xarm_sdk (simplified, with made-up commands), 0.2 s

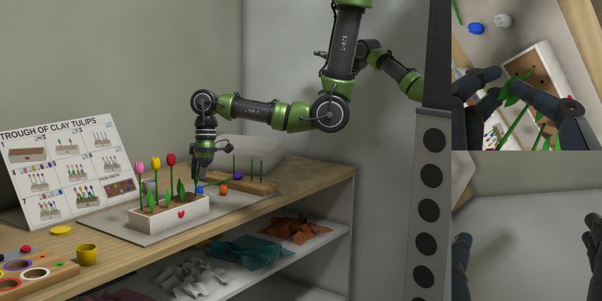R 572 -253 372, 99 -7 -12, 12 0 99, 126, tips 0 -75 146, 12 74 147, -12 74 147. L 441 434 123, 44 -17 -88, -77 44 -47, 1, tips 0 -9 136, 12 -37 147, -12 -19 149. Base. Camera -872 1472 611, 73 -64 -23, -66 -75 0
right.set_servo_cartesian([571.8, -252.8, 372.3, 96.9, 0.3, 86.0])
right.set_gripper_position(850)
right.move_thumb(0.0, -74.9, 145.6)
right.move_index(11.5, 73.7, 146.7)
right.move_middle(-11.5, 73.7, 146.7)
left.set_servo_cartesian([440.8, 433.6, 123.2, -152.0, 3.5, -117.7])
left.set_gripper_position(9)
left.move_thumb(0.0, -9.3, 136.5)
left.move_index(11.5, -36.7, 146.5)
left.move_middle(-11.5, -18.9, 149.1)
base.move(0.0, 0.0, 0.0)

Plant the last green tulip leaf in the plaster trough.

right.set_servo_cartesian([571.8, -252.8, 372.3, 96.9, 0.2, 86.0])
right.move_thumb(0.0, -74.8, 145.6)
right.move_index(11.5, 73.6, 146.8)
right.move_middle(-11.5, 73.6, 146.8)
left.set_servo_cartesian([440.0, 429.0, 119.4, -152.0, 3.5, -117.7])
left.set_gripper_position(0)
left.move_thumb(0.0, -15.5, 132.6)
left.move_index(11.5, -36.3, 146.5)
left.move_middle(-11.5, -2.8, 143.7)
